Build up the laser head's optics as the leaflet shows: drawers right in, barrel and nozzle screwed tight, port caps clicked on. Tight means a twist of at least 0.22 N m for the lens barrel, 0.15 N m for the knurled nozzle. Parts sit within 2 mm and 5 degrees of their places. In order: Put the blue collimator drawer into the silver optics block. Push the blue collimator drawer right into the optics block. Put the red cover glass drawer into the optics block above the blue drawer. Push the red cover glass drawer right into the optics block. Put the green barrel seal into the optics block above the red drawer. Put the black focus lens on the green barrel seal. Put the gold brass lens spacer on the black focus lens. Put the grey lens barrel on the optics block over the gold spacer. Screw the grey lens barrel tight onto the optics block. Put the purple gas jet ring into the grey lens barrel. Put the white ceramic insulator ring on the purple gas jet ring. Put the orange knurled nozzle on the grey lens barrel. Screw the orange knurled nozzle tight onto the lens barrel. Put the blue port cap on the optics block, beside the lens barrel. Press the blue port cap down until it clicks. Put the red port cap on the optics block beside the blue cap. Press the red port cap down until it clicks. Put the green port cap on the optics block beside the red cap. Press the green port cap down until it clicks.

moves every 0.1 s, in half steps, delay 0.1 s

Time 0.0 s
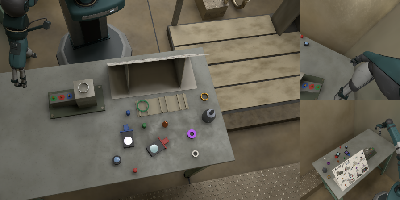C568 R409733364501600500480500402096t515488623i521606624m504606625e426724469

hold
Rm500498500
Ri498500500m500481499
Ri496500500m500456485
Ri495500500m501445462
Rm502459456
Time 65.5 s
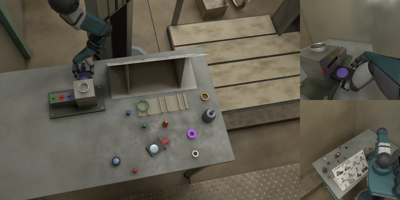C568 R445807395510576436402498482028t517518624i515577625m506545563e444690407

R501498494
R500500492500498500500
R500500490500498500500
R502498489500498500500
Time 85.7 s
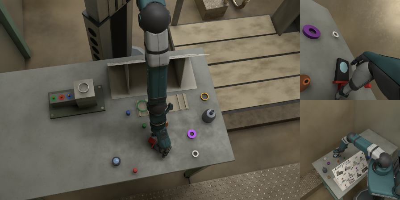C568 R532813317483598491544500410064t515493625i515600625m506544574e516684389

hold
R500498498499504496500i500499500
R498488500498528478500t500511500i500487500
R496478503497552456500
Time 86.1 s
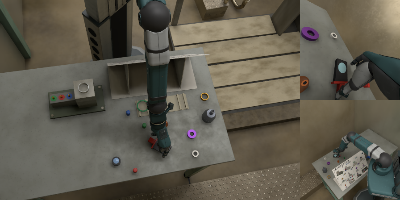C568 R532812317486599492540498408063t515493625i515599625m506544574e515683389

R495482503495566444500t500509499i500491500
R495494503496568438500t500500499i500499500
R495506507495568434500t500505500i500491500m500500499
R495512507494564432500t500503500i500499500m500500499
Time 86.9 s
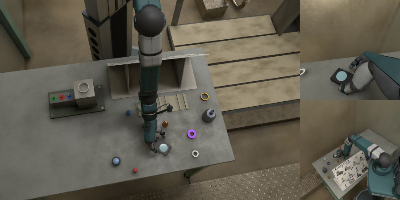C568 R533815319554578469450500413040t515509624i515584626m506544574e512693389

R498520500500502498500
R498508500
hold
hold
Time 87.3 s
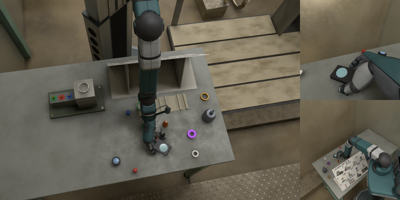C568 R533818319555577467449500414043t516507624i515587626m506544574e512696389

hold
Rt499504500i500490500
hold
R500502500i500496500
Rt500504500i500499500
R500502500
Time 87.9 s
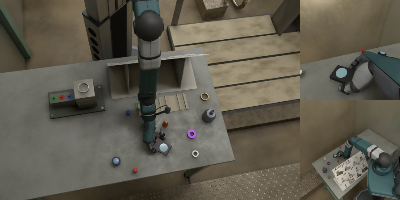C568 R533818319555577467449500414036t516510624i515579626m506544574e512696389

Rt500504500
Rt499504500
Rt499500500
Rt499506499i500493499m500500499
Rt500512499i501486498m500500497
Rt500516498i501482497
Ri501485498m500500497
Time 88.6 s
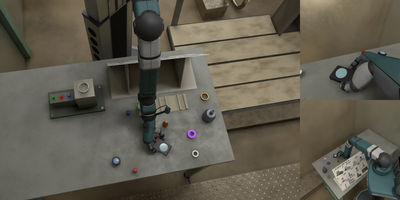C568 R533818319555577467449500414029t516515624i515576625m506544573e512696389

Rt500517497i501484497m500500497
Ri502484497m500500497
Rm500500497
hold
R498492500m500500497
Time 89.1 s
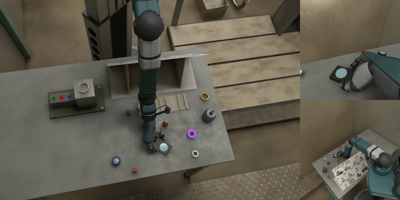C568 R533818319555577467449500414029t516516624i515575625m506544568e512696389

R496474501
R490450502500502500500m500500497
R481428506500504500500
R467410509500506500500m500501498
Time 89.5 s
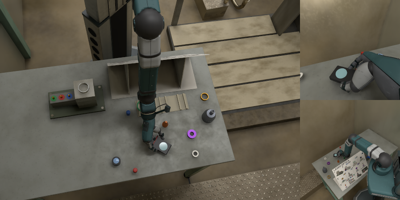C568 R530808319554577466447500415029t515516624i515575625m506544565e511686388

R454398513500508500500
R443392522500510500500
R434392526500512500500
R429396531500514500500
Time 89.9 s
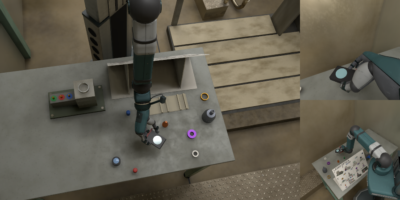C568 R520788323552577463442500419029t515516624i515575625m506545564e504662390

R423402534500516500500
R418410539500516500500
R413418546500518500500t502516498m500500499
R409428555500520500500
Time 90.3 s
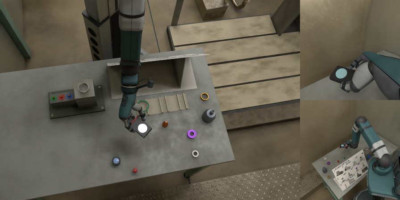C568 R500766332546577456431500427029t515516624i515575625m506545563e494642398

R405438564502522500500
R404450570502522500500
R404464579500524500500
R405480586500526500500
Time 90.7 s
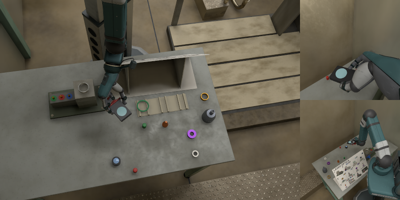C568 R479755347539577449420500440029t515516624i515575625m506545563e484629408

R409494594500526500500
R416508599500526500500
R423524601500528500500
R431542604500528500500
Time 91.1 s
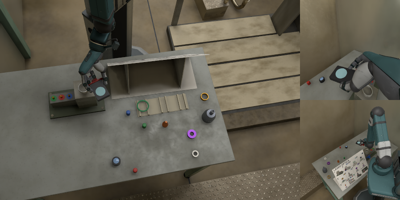C568 R461756368528577442410501457029t515516624i515575625m506545563e471629412

R441560602500526502500
R450576598500524502500
R461588591500524500500
R469594580500522500500t503517497
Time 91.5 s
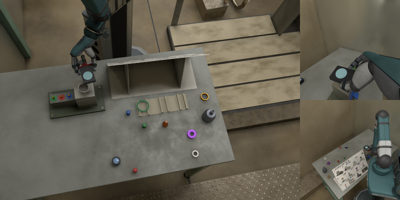C568 R451769386518577439404500473029t515516624i515575625m506545563e454649408

R475594566500518500500
R480588551500514500500
R484578532502510500500
R488558513
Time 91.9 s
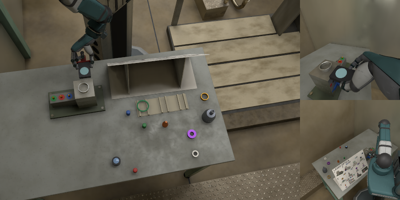C568 R446791399510577437401500485029t517516624i515575625m506545563e442674409

R489536496
R492518489
hold
R500500498
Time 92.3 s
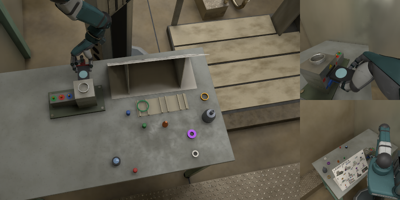C568 R445796398510577437401501486029t517516624i515575625m506545563e442678408

R500500500
hold
Rt500516497
hold
hold
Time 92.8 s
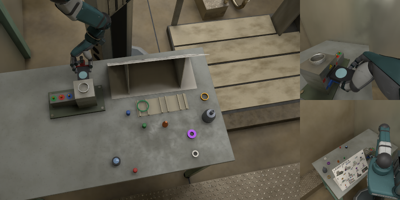C568 R444796398510577437401501486029t516516624i515575625m506545563e442678408

hold
R502496498498498502500
R503496493
R502498491500498500500
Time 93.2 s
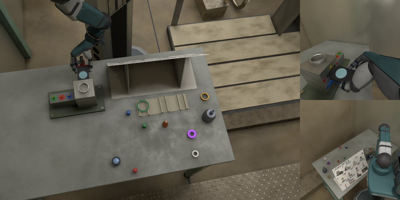C568 R445796397510577437401500485029t516516624i515575625m506545563e442678408

R500498492
R501498494500498500500
R501500494
R501500494
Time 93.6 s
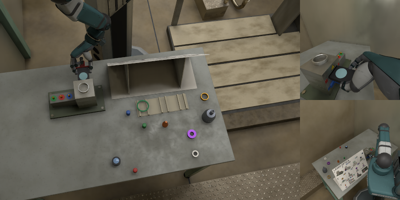C568 R445796396510577437401500484029t516516624i515575625m506545563e443677407

R500500492500498500500
R500498492
R500498490500498500500
R502500489
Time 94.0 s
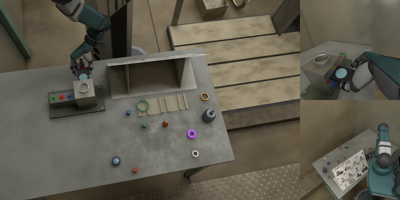C568 R445796394511577437402500482029t516516624i515575625m506545563e444677407

R502500489500498500500
R502500489500498500500
R502500489500498500500
R502500489500498500500
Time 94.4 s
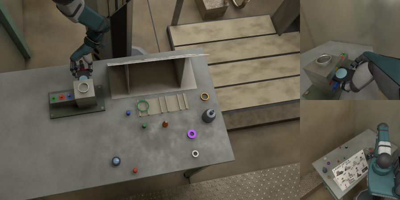C568 R445796391512577437402500481029t516516624i515575625m506545563e445676406

R502500489500498500500
R502500489500498500500
R502498489500498500500
R502498489500496500500
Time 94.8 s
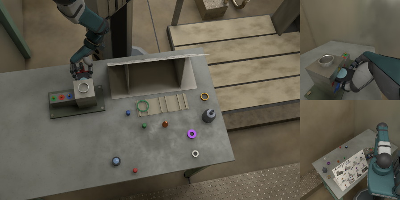C568 R445796389513577437402500479029t516516624i515575625m506545563e446675405

R502500491
hold
hold
hold
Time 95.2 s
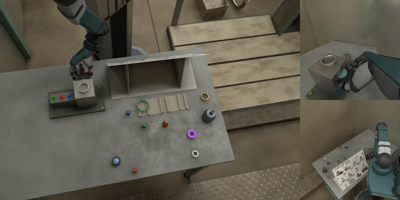C568 R446796388514577438402500478029t516516624i515575625m506545563e447675405

Rt501508499i501492499
Rt499500500i500500501
Rt500498500i500502500
Rt500496500i500504500
Rt500492500i500508499m500499503
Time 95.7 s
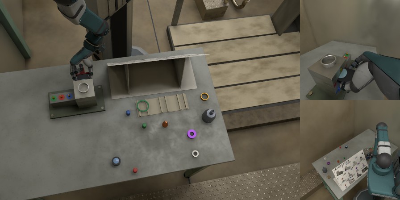C568 R446796388514577438402500478034t516513624i515579626m506545563e447675405

Rt500494500i500508500m500499507
Ri500505500m500498507
Rm500500506
R498494502500500500500m500500505
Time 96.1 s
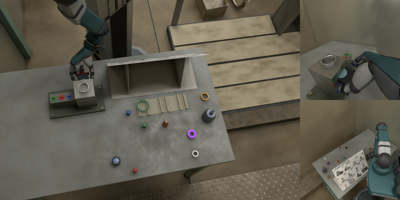C568 R446796388514577438402500478042t516508624i515586626m506543571e447675405

R498484509500502500500t499500500
R498480521500504500500
R497480533500508500500m500500501
R499484543500510500500
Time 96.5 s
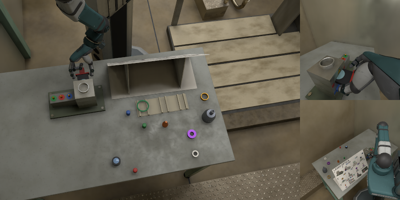C568 R445792392512577437402500481042t515508624i515586626m506543573e445672407

R500492549500510500500
R504500552500510500500
R510506551500508500500
R517512544500506500500
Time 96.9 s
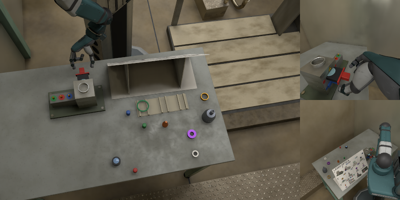C568 R446792403507577437401500488042t515508624i515586626m506543574e440676410

R527520533500502500500
R531522512500496500500
R527516482500488500500
R519510463500486500500
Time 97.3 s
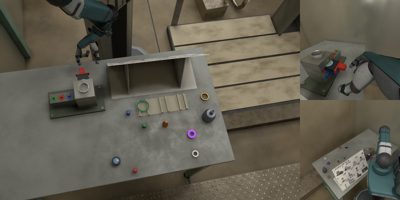C568 R452795406509577437401500485042t515508624i515586626m506543574e442684408

R512504457500488500500
R508500460500490500500
R506498468500492500500
R505500476500494500500
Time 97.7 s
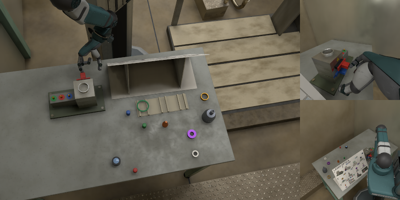C568 R454796397515577438403500477042t515508624i515586626m506543574e447681404

R503500485500496500500
R502500491
R501500494500498500500
R501500494
